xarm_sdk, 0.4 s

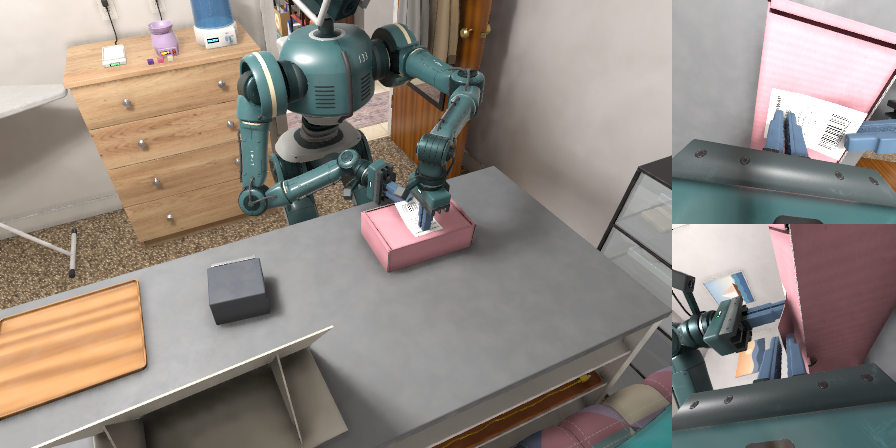R 456 -4 97, 97 24 -7, -7 1 -100, 9. L 544 -10 87, 0 0 -100, -99 11 0, 5. Base. Camera 1166 -550 805, -67 33 -66, 46 89 -3
right.set_servo_cartesian([456.3, -4.0, 96.7, -93.9, 1.7, -76.3])
right.set_gripper_position(69)
left.set_servo_cartesian([544.1, -10.3, 87.5, -179.9, 0.1, -96.6])
left.set_gripper_position(36)
base.move(0.0, 0.0, 0.0)

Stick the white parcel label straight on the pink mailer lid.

right.set_servo_cartesian([416.8, -20.8, 105.7, -94.0, 1.7, -76.2])
right.set_gripper_position(73)
left.set_servo_cartesian([533.6, -9.1, 92.8, -180.3, 0.1, -96.7])
left.set_gripper_position(57)
